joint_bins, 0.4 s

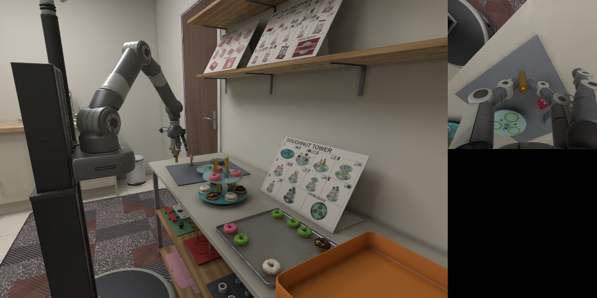R joints -46 38 -3 100 -10 49 -19, 466 395 873, 0 1 -100, 66 75 1, 13, tips 0 -18 176, 30 104 172, 0 18 177, -30 103 173. Torso joints 740. Base. Camera 52 -991 1246, 46 85 -24, 88 -48 0

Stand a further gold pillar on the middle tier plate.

142 92 120 151 127 142 114 0 128 128 128 128 124 129 128 128 128 128 127 129 128 128 128 128
